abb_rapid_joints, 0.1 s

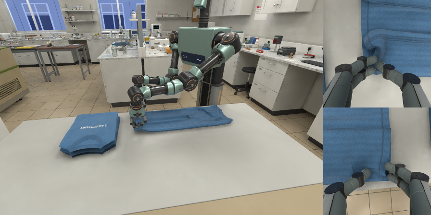R joints 10 -9 97 5 -94 29, 517 -134 821, 22 23 -95, 88 -47 8, 29, tips 0 -21 144, 12 22 146, -12 27 146. L joints 47 -14 43 1 -94 -17, 611 62 845, -9 -17 -98, -89 46 0, 0, tips 0 7 143, 12 -8 145, -12 -10 145. Torso joints 742. Base. Camera 951 801 1412, -50 -72 -48, -82 58 -1
T_ROB_R: MoveAbsJ [9.7,-8.9,96.8,4.6,-93.6,28.9], vmax, fine, tool0;
T_ROB_R: g_MoveTo 28.8;
T_ROB_R: Set_thumb [0.0,-21.2,144.3];
T_ROB_R: Set_index [11.5,22.1,145.9];
T_ROB_R: Set_middle [-11.5,27.4,145.7];
T_ROB_L: MoveAbsJ [47.0,-13.7,43.1,1.4,-94.1,-16.8], vmax, fine, tool0;
T_ROB_L: g_MoveTo 0.0;
T_ROB_L: Set_thumb [0.0,6.8,143.0];
T_ROB_L: Set_index [11.5,-7.8,144.9];
T_ROB_L: Set_middle [-11.5,-9.9,144.9];
Set_torso [742.0];
Set_base [0.0,0.0,0.0];

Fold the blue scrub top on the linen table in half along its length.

T_ROB_R: g_MoveTo 29.5;
T_ROB_R: Set_thumb [0.0,-22.4,145.5];
T_ROB_R: Set_index [11.5,21.6,145.9];
T_ROB_R: Set_middle [-11.5,27.4,146.7];
T_ROB_L: MoveAbsJ [47.3,-13.7,42.4,1.4,-93.6,-16.8], vmax, fine, tool0;
T_ROB_L: Set_thumb [0.0,-10.0,133.8];
T_ROB_L: Set_index [11.5,5.6,138.8];
T_ROB_L: Set_middle [-11.5,3.8,138.9];
